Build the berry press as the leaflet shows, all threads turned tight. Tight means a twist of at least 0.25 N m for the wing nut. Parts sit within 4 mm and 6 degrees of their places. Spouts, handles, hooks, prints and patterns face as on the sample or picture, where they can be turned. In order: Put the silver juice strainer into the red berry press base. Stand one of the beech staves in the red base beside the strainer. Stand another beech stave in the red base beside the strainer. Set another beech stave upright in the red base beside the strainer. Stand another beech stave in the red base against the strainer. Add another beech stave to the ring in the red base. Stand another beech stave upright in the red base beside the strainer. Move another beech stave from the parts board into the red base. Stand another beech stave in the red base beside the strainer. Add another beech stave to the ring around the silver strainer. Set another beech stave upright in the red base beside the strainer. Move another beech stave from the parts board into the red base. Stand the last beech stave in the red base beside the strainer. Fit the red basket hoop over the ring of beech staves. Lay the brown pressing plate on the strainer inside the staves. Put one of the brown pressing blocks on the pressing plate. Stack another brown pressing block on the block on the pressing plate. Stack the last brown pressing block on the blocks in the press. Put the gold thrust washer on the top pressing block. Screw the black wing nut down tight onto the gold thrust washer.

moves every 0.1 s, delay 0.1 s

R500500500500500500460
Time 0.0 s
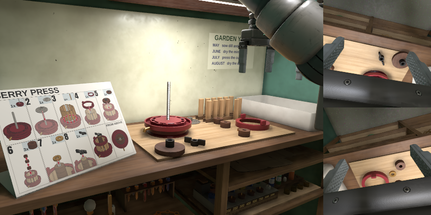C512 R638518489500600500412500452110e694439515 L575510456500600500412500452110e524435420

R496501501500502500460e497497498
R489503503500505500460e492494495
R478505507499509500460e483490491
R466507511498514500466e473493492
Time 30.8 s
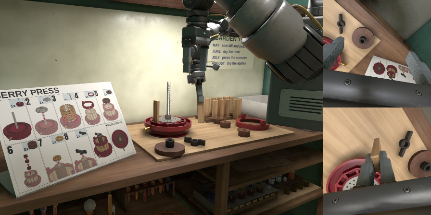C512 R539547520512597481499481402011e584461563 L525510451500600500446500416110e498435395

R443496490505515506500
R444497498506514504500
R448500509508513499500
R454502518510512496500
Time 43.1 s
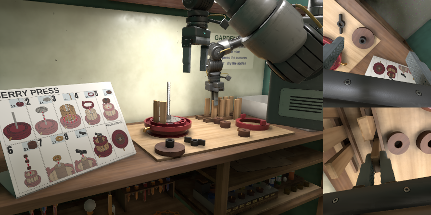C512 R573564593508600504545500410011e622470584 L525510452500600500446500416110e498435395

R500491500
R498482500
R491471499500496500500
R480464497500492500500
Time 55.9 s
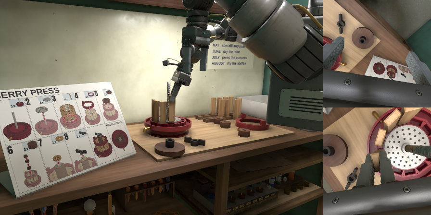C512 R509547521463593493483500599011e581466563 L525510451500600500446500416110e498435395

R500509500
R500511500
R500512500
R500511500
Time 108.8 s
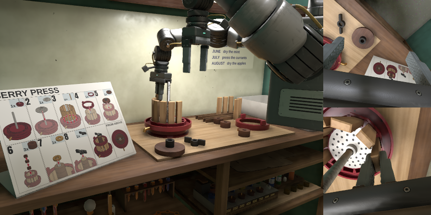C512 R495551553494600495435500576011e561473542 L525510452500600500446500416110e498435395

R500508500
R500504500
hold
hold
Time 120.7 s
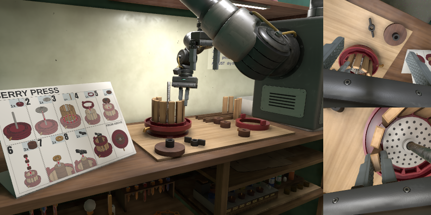C512 R523554532493597477406501533020e591470544 L537510482500600500421500438110e493435438

hold
hold
R501495499
R500488500
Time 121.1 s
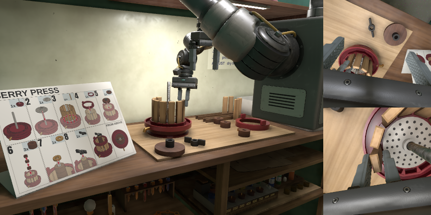C512 R523554532493597477406501533021e591471544 L537510482500600500421500438110e493435438

R500475500500501500500
R500462500500502500500
R507457505499505500511
R518461514499508501500
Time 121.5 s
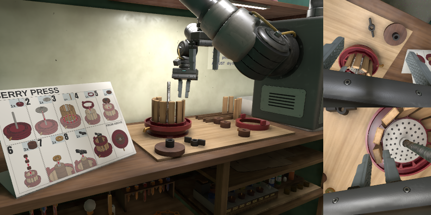C512 R523542532492597477406501535021e592464543 L537510482500600500421500438110e493435438

R528475524498509501500
R536492532498510501500
R539504534498510501500
R540508534499509501500
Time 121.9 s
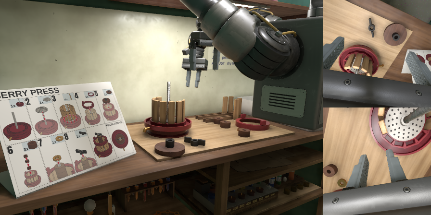C512 R538534545486596476413500550032e611458556 L537510482500600500421500438110e493435438

R540508533499509501500
R541507533499509501500
R540507534498509501500
R539508534498509501500
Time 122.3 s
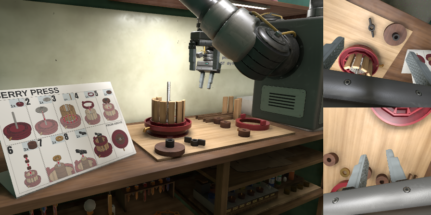C512 R553537558482596477420499560032e626460566 L537510482500600500421500438110e493435438

R539508534499510501500
R540507533499510500500
R540507533499509500500
R540508534499509501500
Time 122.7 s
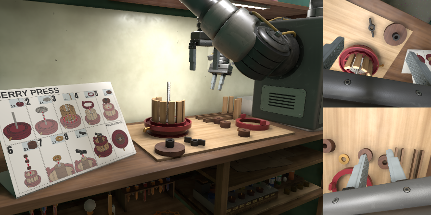C512 R570540573477595478429500571032e644464573 L537510482500600500421500438110e493435438

R540508534499509501500
R540508534499509501500
R540507534499509501500
R539507533499509501500
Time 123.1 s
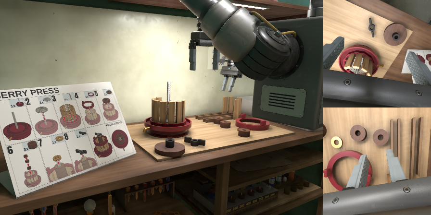C512 R587544588472594479440500580032e661468575 L537510482500600500421500438110e493435438

R538510532499510501500
R535515530499510501500
R527518524499509501500
R515518514500506501500
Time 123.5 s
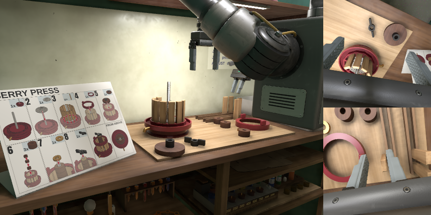C512 R603549601468593482452501588032e673473576 L537510482500600500421500438110e493435438

R505513505500503500500
hold
hold
hold
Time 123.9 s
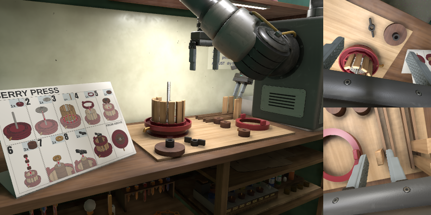C512 R605553604467593483455501589032e676477576 L537510482500600500421500438110e493435438

hold
R501507501
R500515501501500501500
R500521501
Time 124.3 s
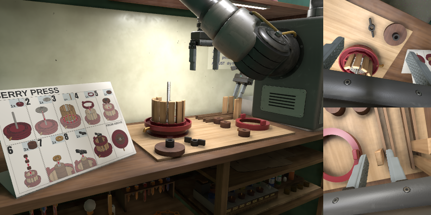C512 R606555604467593483455500589032e676477576 L537510482500600500421500438110e493435438

R500523501
R501518500
R501510500
R500503500
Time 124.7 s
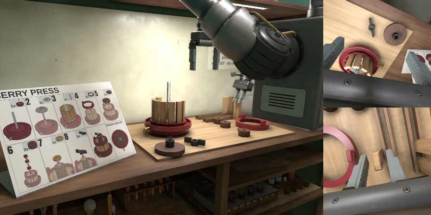C512 R606563604466593483455500589032e676482577 L537510482500600500421500438110e493435438

hold
R500499500500500500468
R500500500
hold
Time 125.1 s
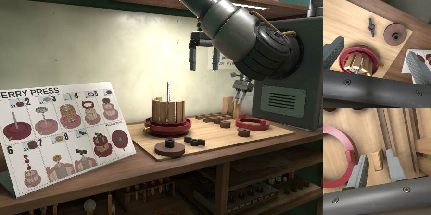C512 R606564604466593484455500589032e676482577 L537510482500600500421500438110e493435438

hold
hold
hold
R500498500
R500492500
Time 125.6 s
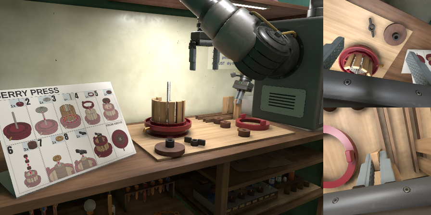C512 R606564604466593484455500589011e676482577 L537510482500600500421500438110e493435438

R498483499
R490471496500501500500
R480463491500502500500e491478497
R468467485500503500500
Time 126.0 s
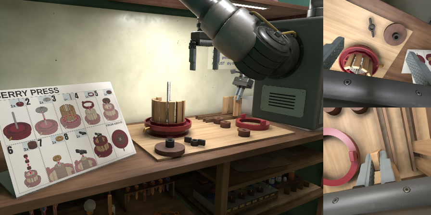C512 R603555603466593484456499590011e675476576 L538510482500600500421500438110e493435438

R457475480500504500500
R452484478500504499500
R450489478500504500500
R450492478500504500500
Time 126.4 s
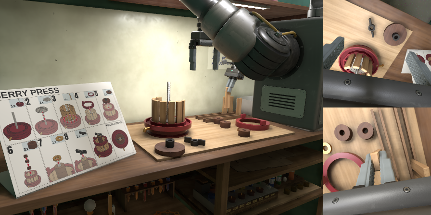C512 R587545596466593486461499592011e666472576 L537510482500600500421500438110e493435438

R450493477500504501500
R451495477500503501500
R451497478500503500500
R450497478500504500500
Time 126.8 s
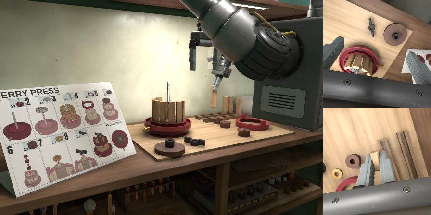C512 R563542584465593488466500594011e645471575 L537510482500600500421500438110e493435438

R449498477500504500500
R449499477500503501500
R451499477501503501500
R451499477501504500500
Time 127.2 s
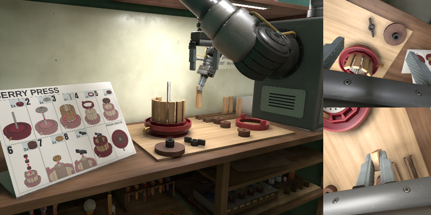C512 R544542576464593489471500596011e630471571 L537510482500600500421500438110e493435438

R450499478500504500500
R449501478500504500500
R451503478501504501500
R452505478501504501500
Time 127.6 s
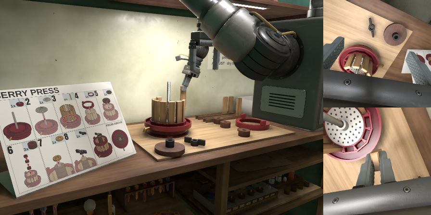C512 R522542566464593491476500597011e609472561 L537510482500600500421500438110e493435438

R455506480500504501500
R468508485500503500500
R481510492
R492507497
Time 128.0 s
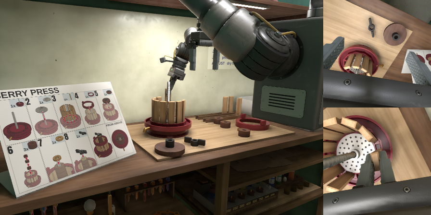C512 R504545557463593493482500598011e591476546 L537510482500600500421500438110e493435438

hold
hold
hold
R500502499500502501500
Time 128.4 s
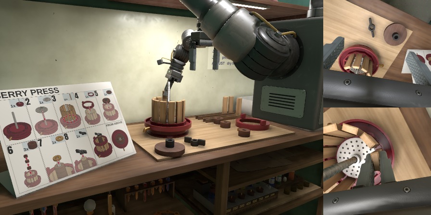C512 R502546557463593494482500598011e588477544 L538510482500600500421500438110e493435438

R501505499
R501507500
R501508501500501500500
R500511500
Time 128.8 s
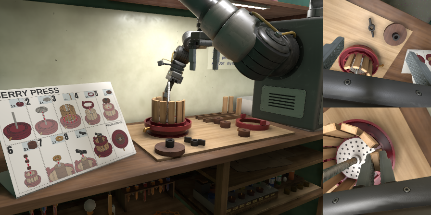C512 R503548556462592494484500599011e590478546 L537510482500600500421500438110e493435438

R500512499500500500500
R500511500
R500508501
hold
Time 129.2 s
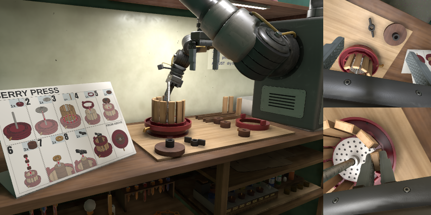C512 R503553556462593494484500599011e590481546 L537510482500600500421500438110e493435438

hold
hold
hold
R500501500500500500510
hold
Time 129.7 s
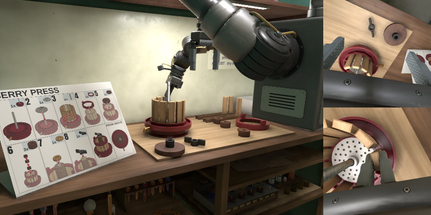C512 R503554556462592494484500599011e589482546 L537510482500600500421500438110e493435438

hold
hold
R500496500
R501488500
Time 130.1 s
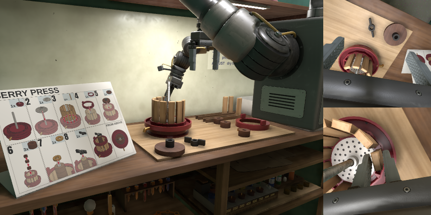C512 R503554556462592494484500599021e590482546 L537510482500600500421500438110e493435438

R502476500
R505463502500499499500
R515459507500498499511
R529466513500497498500
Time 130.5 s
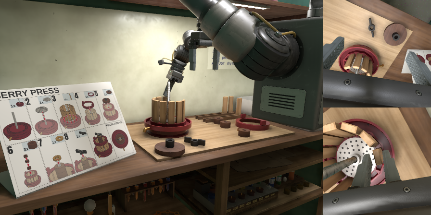C512 R504544557463593494484499599021e590476546 L537510482500600500421500438110e493435438

R541480519500496498500
R548492523500496498500
R550500524500496498500
R548504523500496498500
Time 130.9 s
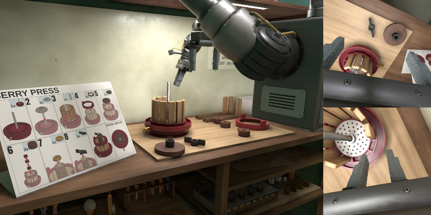C512 R519534564465594493479499598032e605467556 L537510482500600500421500438110e493435438

R548506523500496498500e542496523
R547507524500497498500
R546507527500497498500
R545508529500496498500
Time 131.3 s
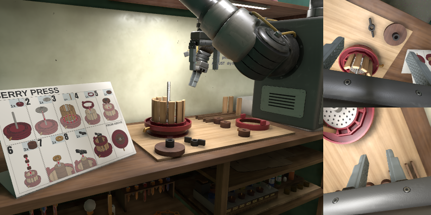C512 R540536575468594492474499596032e623466567 L537510482500600500421500438110e493435438

R543508530500496498500
R542508532501497498500
R541507534501497498500
R540507535501496498500
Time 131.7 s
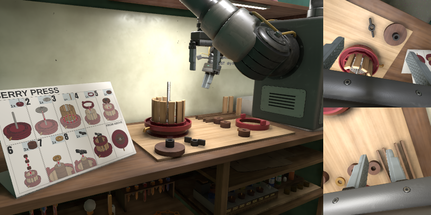C512 R561540590471595491468499595032e640467573 L537510482500600500421500438110e493435438

R538508536501496498500
R537508538500497498500
R536508539500497498500
R536509539501497498500
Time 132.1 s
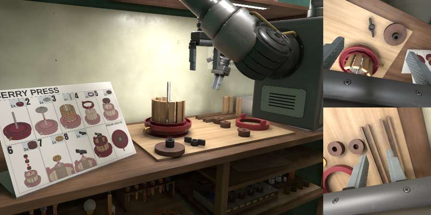C512 R575543604473596490463499593032e645468574 L537510482500600500421500438110e493435438

R535512537501497498500
R533516536501496498500
R526517529501496498500
R515516517
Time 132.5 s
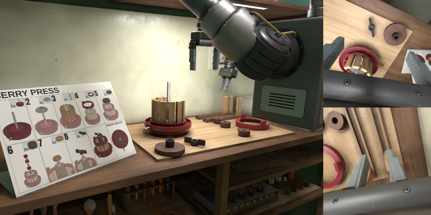C512 R590548620476597489458500591032e643472575 L538510482500600500421500438110e493435438

R506511508501499499500
R502506502
R500501500
hold
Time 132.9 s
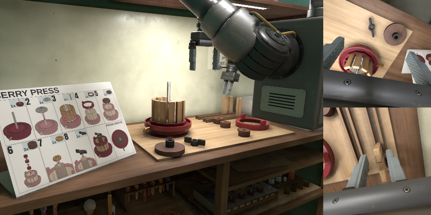C512 R594554625478597489456500590032e640476575 L537510482500600500421500438110e493435438

hold
R500507500
R500514500
R500521500
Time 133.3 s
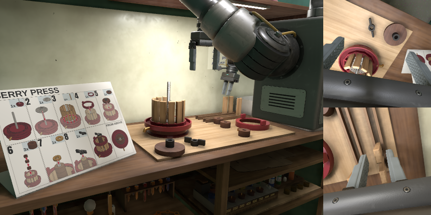C512 R595555625478597490456500590032e640476575 L537510482500600500421500438110e493435438

R500523500
R500517500
R500510500
R500503500
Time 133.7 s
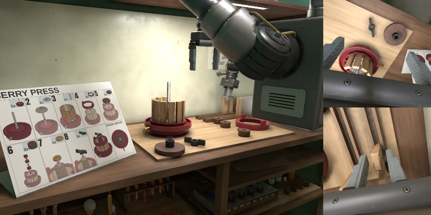C512 R595563625478597490456500590032e641481576 L537510482500600500421500438110e493435438

hold
R500500500500500500468
hold
R500500500
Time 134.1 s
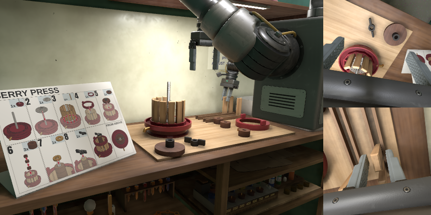C512 R595564625478597490456500590016e641482576 L537510482500600500421500438110e493435438

hold
hold
hold
R500498500
R500492500
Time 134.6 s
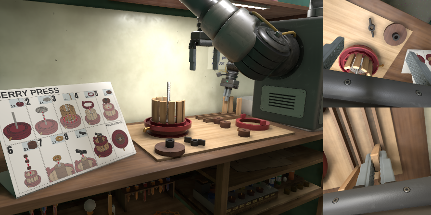C512 R595564625478597490456500590011e641482576 L537510482500600500421500438110e493435438

R499483499500501500500
R494470494500505500500
R489464487500510500500
R481472478500515500500
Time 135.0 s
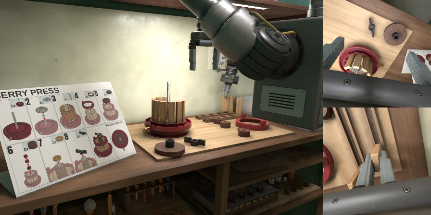C512 R593555624477597491461499592011e642477576 L537510482500600500421500438110e493435438

R474484470500518500500
R471492468500518500500
R471495468500519500500
R472497468499519500500
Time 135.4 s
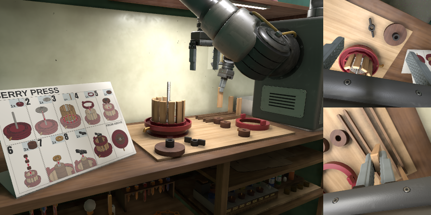C512 R582548611476597498486499599011e648472575 L538510482500600500421500438110e493435438

R472496469499519500500
R473496470500519500500
R474497470500519500500
R474497470500519501500
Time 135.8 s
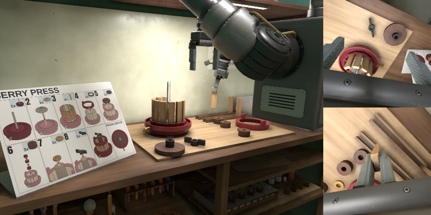C512 R570546598477597504515499599011e645472575 L537510482500600500421500438110e493435438

R474497470500519500500e478491493
R474496470499519500500e473487490
R473496470500519500500e471488488
R474496470500519500500e469487486
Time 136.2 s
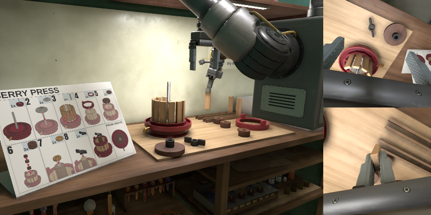C512 R559545585478597510542500591011e636469572 L537510482500600500421500438110e493435438

R475496471500519500500e468485483
R475496471500519500500e466485480
R475496470500519500500e465487478
R474496469500519500500e464486474
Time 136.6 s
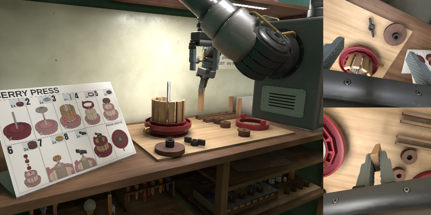C512 R548544572482597516565499576011e622463565 L537510482500600500421500438110e493435438

R473496469500519500500e463489472
R473496469500519500500e463494471
R473496468500519500500e463493467
R473497467500519500500e463494463
